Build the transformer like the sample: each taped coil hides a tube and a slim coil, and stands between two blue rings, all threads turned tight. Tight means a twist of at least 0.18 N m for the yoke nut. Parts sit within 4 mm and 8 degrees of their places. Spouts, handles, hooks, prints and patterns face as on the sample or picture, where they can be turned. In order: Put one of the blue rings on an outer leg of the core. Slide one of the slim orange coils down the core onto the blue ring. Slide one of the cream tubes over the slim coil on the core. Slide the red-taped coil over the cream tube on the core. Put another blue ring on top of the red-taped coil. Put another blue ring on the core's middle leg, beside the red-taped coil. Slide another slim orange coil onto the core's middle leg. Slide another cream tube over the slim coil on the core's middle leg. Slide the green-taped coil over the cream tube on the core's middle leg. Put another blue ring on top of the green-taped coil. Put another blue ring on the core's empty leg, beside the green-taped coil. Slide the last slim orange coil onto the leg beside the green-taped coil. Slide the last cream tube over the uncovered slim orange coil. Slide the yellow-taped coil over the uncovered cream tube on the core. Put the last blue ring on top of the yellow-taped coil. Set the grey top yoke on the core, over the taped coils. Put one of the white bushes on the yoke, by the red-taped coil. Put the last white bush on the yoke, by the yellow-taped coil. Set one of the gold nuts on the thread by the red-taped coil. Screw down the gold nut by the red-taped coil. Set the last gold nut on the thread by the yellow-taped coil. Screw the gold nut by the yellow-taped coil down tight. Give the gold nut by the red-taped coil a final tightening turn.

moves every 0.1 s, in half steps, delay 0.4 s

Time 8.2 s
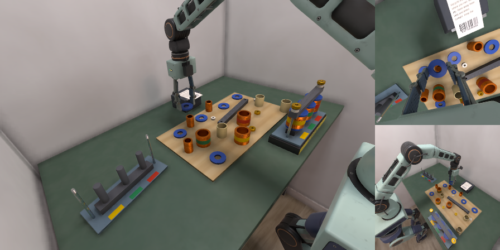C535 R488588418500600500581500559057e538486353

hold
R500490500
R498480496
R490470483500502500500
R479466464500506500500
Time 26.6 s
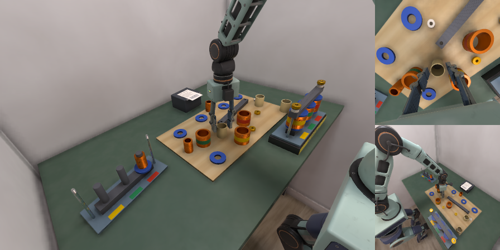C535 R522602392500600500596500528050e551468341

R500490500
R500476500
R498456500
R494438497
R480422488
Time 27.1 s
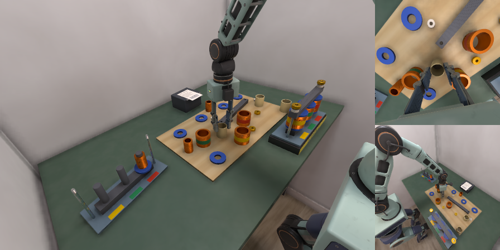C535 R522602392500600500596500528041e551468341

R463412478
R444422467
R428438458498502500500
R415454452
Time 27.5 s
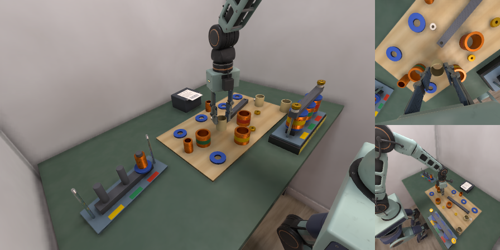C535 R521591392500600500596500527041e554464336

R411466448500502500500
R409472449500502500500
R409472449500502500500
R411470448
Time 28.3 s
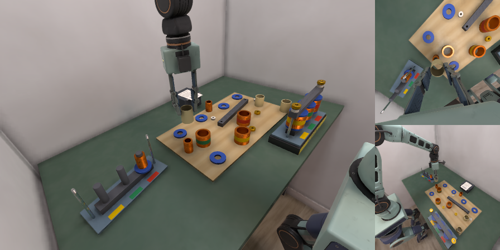C535 R488568373501600500597499525041e549460322

R409488447
R420520453
R435552464500502502500
R459568477
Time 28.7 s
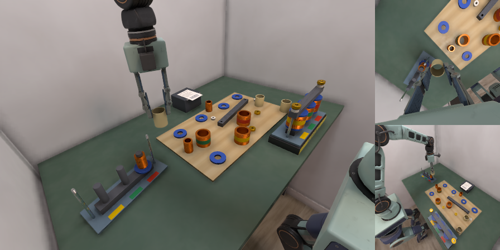C535 R468562361500600500597500523041e541463319

R483566490
R498550498
R500530500
R500512502
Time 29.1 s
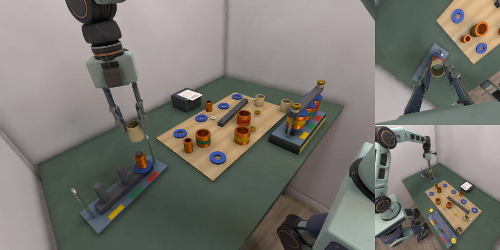C535 R452568351501600500598499522041e529471318

R500504502
hold
hold
R502506500
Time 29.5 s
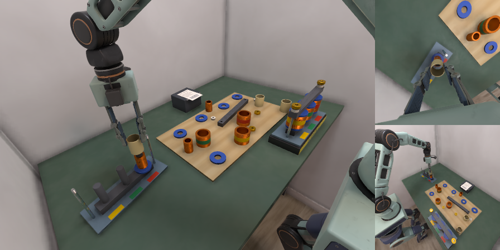C535 R450578351500600500598500522041e525474319

R502512500
R500518498
R500520498
R502522500
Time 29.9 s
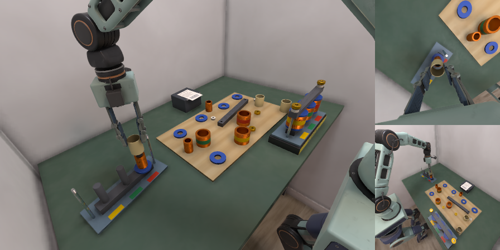C535 R450578351500600500598500522041e525475319

R502522500
R500528500
R500538500
R500542500
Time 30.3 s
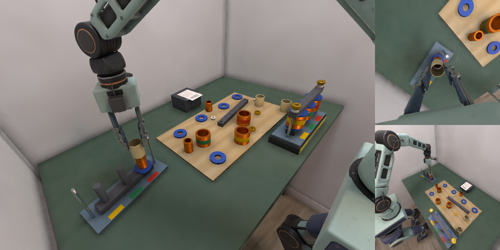C535 R451582351500600500598500522041e524476319

R500540500
R500528500
R500518500
hold
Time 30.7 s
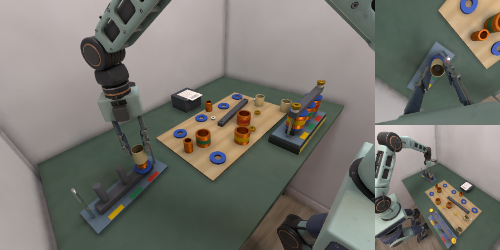C535 R451589351500600500598500522041e522478320

hold
R500502500500500500510
hold
R500500500
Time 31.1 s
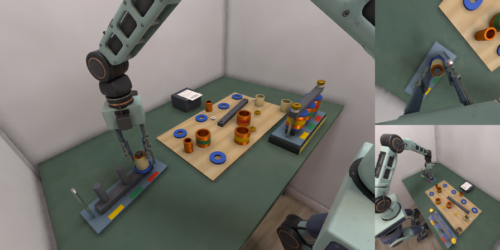C535 R451595351500600500598500522041e520480321

hold
R500498500
R500490500
R500476500
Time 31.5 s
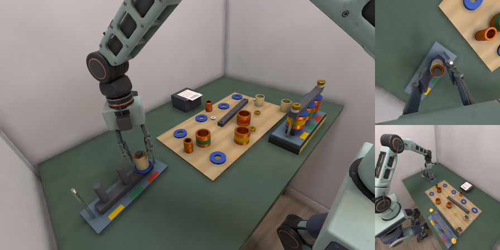C535 R451595351500600500598500522051e520480321

R500454500
R500436500
R507416505
R518408512
R546432529
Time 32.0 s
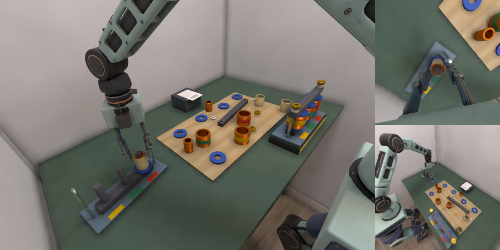C535 R451592351500600500598500522051e521479320

R574468545500500498521
R587498556
R590514557
R594520557
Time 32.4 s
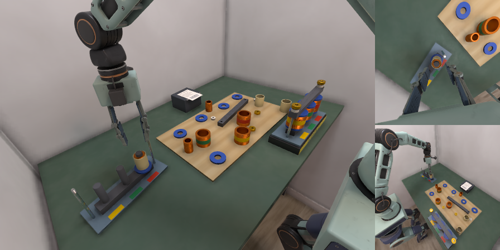C535 R453575352499600500598501522051e527472319

R594518557
R592518557
R592518559
R592518557
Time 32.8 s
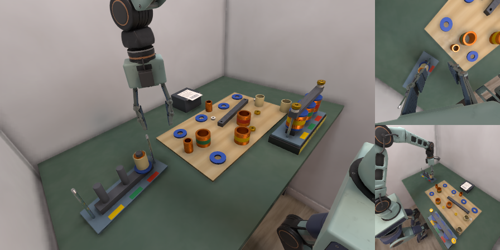C535 R470572363500600500598500522072e538465321

R591518555
R591520555
R592520557
R592518557
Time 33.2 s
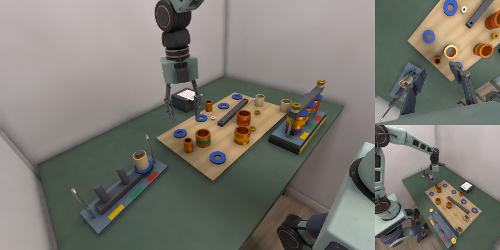C535 R491577376500600500598500522072e547462325

R592518557
R592518557
R591520555
R592520557
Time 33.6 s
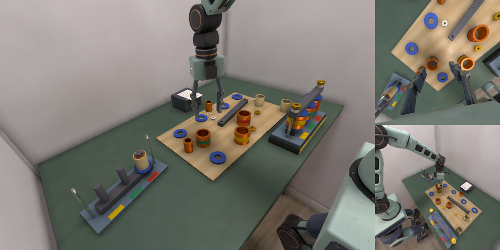C535 R511581388500600500598500522072e553461330

R585520554
R572528544
R555532534
R528530519
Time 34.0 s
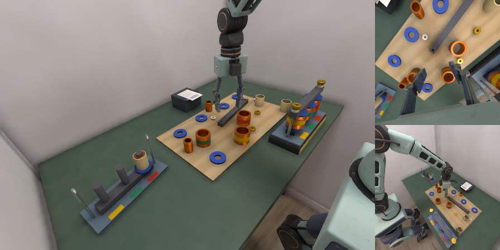C535 R532585401500600500598500522072e559462337

R509524505
R500514498
hold
hold
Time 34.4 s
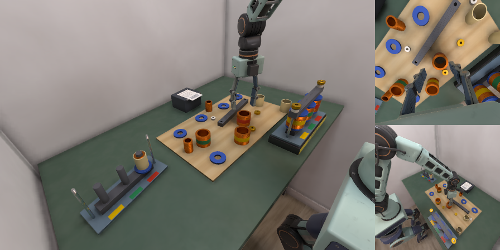C535 R548591411500600500598500522072e564465345

R500506502
R500516502
R500530502
R500536500
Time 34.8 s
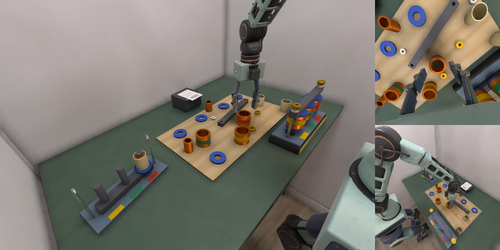C535 R549594411500600500598500522072e563467347

R500530500
R500520500
hold
hold
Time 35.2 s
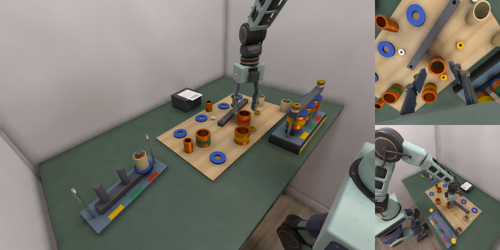C535 R549598412500600500598500522072e563468349

R500500500500500500478
R500500500
hold
hold
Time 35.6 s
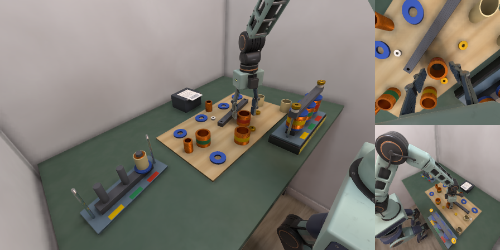C535 R549603412500600500598500522072e562471351

hold
hold
R500498500
R500490500
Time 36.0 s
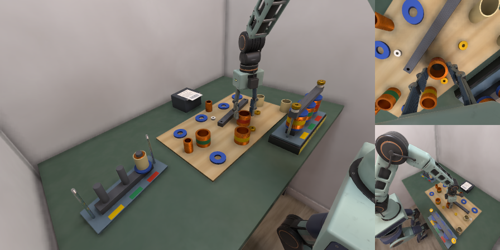C535 R549603412500600500598500522058e562471351

R500476500
R498454498
R494432497
R480416488
R465410478
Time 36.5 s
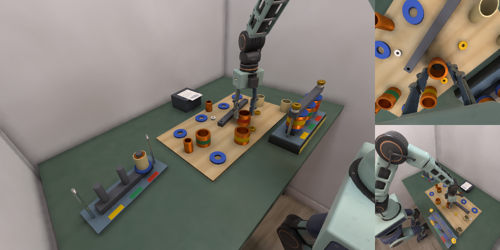C535 R549602412500600500598500522058e562470351

R445418466
R432434458
R419448451
R415460448
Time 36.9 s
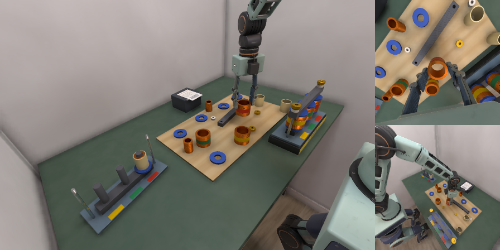C535 R546586410500600500598500522058e564465344

R411466447
R411466445
R413466444
R415466446
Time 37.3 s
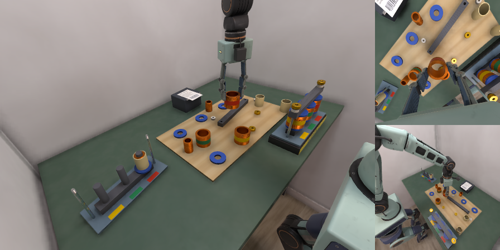C535 R530573400501600500598499522058e562459332

R413466446
R413468446
R413468446
R413466444
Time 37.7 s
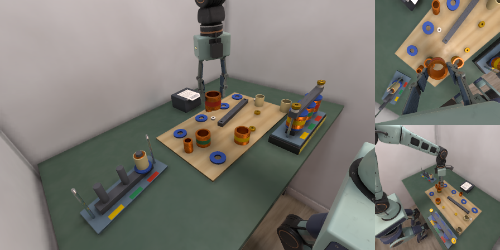C535 R511566388501600500598499522058e558457326

R413466446
R413466446
R413468446
R415468446
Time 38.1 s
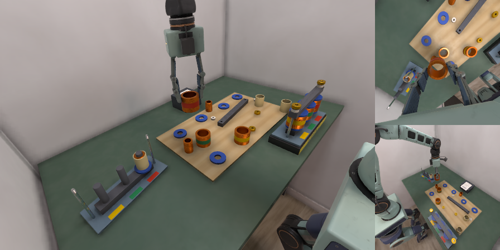C535 R492558376501600500598499522058e553458322

R415474446
R415486446
R423522451
R437558461
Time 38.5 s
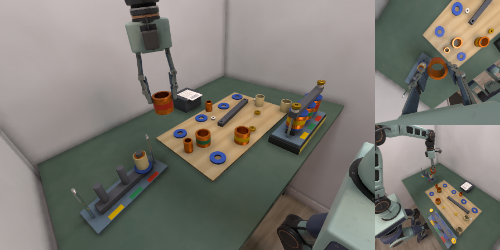C535 R472551364501600500598499522058e545461320

R463584478
R485594492
R498588498
R502570500
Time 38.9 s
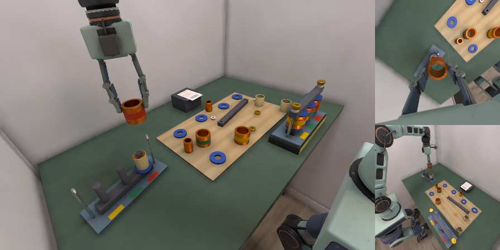C535 R454553353501600500598499522058e534467318

R502544500
R502526500
R502510500
hold
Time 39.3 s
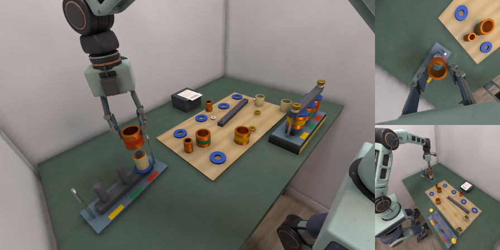C535 R450573351500600500598500522058e527473319

hold
R500498500
hold
R500504500
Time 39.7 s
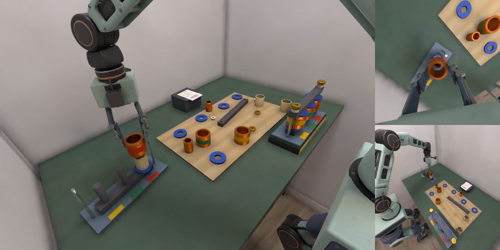C535 R451578351500600500598500522058e525475320

R500510502
R500516502
R500520500
R500520500
R500518500
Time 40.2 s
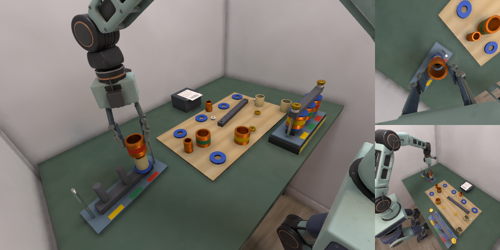C535 R451579351500600500598500522058e525475320

R500526500
R502536500
R500540500
R500536500
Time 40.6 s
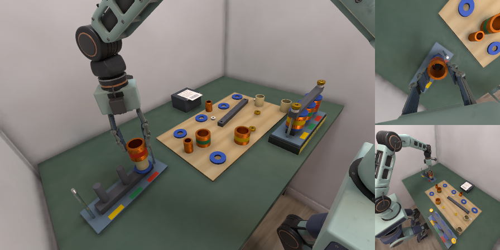C535 R450584351500600500598500522058e524476321

R500524500
R502514500
R500504500
hold
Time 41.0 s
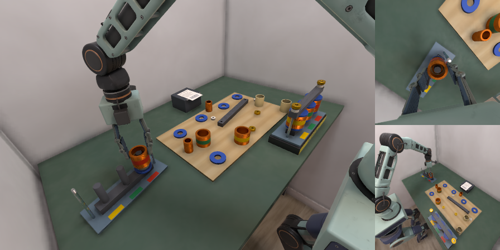C535 R450592351500600500598500522058e522479322

hold
R500500500500500500511
hold
hold
hold
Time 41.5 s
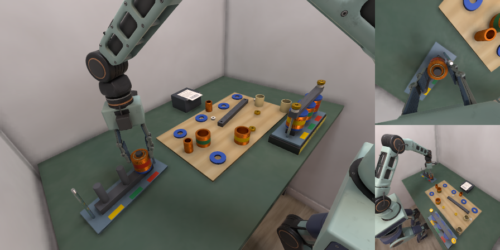C535 R451595351500600500598500522058e520481322

R500496498
R500486498
R500468500
R500448502
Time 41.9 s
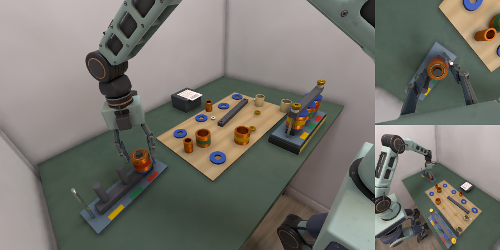C535 R451595351500600500598500522069e520481322

R500428502
R500410500
R510414515
R525432541500498500500
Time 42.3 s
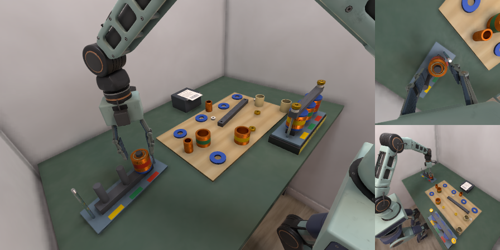C535 R451590351500600500598500522069e521479322

R538470566500498500504
R546510579498498500500
R549536585
R551544584500496498500
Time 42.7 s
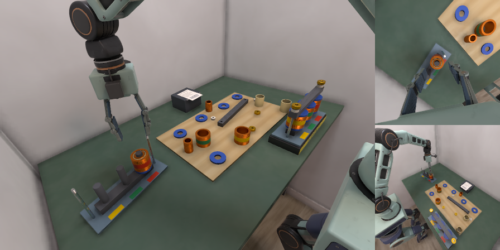C535 R452572353500600501598500522069e527473320

R551542584502496500500
R551540584
R549542585500498500500
R546542581500496500500
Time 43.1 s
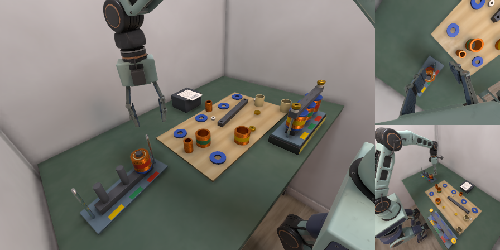C535 R462574371500600499597500524073e531472327

R541544570
R533544554502498500500
R520538534
R508530513
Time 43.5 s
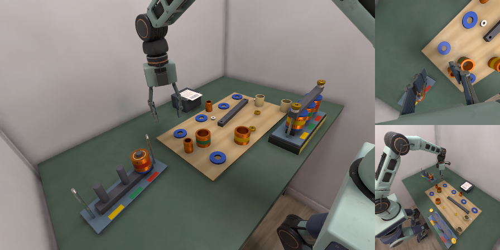C535 R473584389500600499597500526073e533476337

R500518502
hold
hold
hold
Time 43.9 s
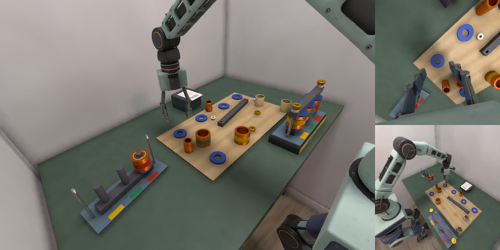C535 R479592400500600500596500528073e534481344

hold
R500508500
R500520500
R500538500
R500552500
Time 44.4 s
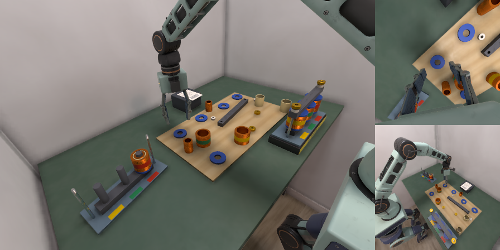C535 R479594400500600500596500527073e534482345

R500556500
R500550500
R500536500
R500522500
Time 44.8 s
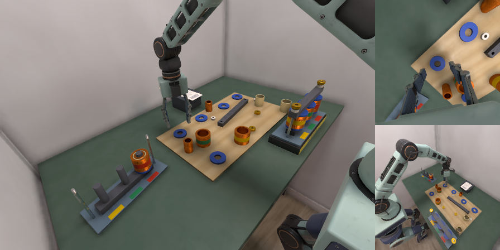C535 R479600400500600500596500528073e532484346

hold
R500502500
hold
R500500500500500500478
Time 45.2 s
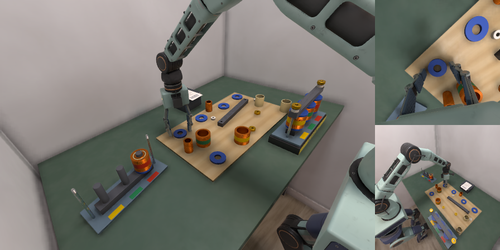C535 R479610400500600500596500528073e530490348

hold
hold
hold
hold
hold
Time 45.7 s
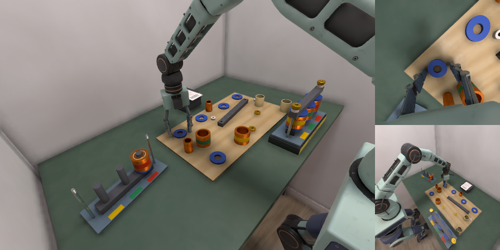C535 R479610400500600500596500528070e530490349

R500494500
R500486500
R500468500
R500448500
R500428496e521466489
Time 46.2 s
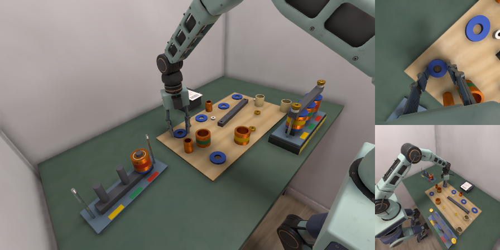C535 R479610400500600500596500528055e530490349

R495410495
R490402485
R482404470
R472414453500502500500
